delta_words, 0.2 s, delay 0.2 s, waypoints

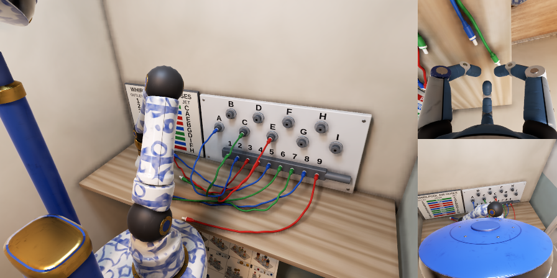R -293 694 883, -12 99 11, -94 -8 -32, 26, tips 0 -21 133, 19 11 133, -18 10 132. Base. Camera 1655, -4 50 86, 100 7 0

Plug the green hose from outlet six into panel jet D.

R down 7 ccw 3 close 1t500500500i500500500m500500500 B500500500
